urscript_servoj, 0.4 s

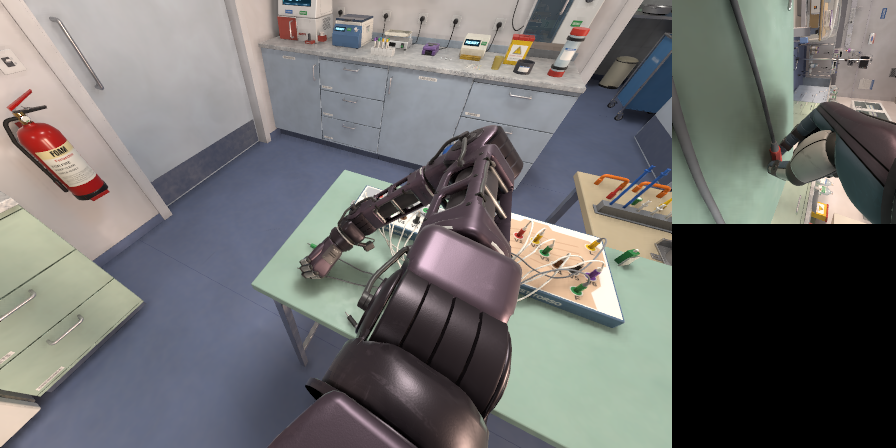R joints 4 92 -53 106 -6 33 -5, 345 -312 861, 69 18 -70, -26 97 0, 2, tips 12 29 105, 13 51 107, 5 37 63, -8 34 55, -18 33 50. Torso joints 692. Base. Head -56 48. Camera 93 -69 1412, 37 -56 -74, -83 -55 0
servoj([0.0655, 1.6075, -0.9173, 1.8511, -0.1100, 0.5691, -0.0804])
rq_move(249)
set_thumb([0.012, 0.029, 0.105])
set_index([0.013, 0.051, 0.107])
set_middle([0.005, 0.037, 0.063])
set_ring([-0.008, 0.034, 0.055])
set_little([-0.018, 0.033, 0.050])
set_torso([0.692])
set_base([0.000, 0.000, 0.0000])
set_head([-0.9856, 0.8304])

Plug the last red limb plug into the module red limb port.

servoj([0.0674, 1.6253, -0.9175, 1.8665, -0.1010, 0.5637, -0.0797])
rq_move(255)
set_thumb([0.014, 0.039, 0.101])
set_index([0.015, 0.038, 0.102])
set_middle([0.005, 0.037, 0.059])
set_ring([-0.008, 0.034, 0.052])
set_little([-0.017, 0.033, 0.048])
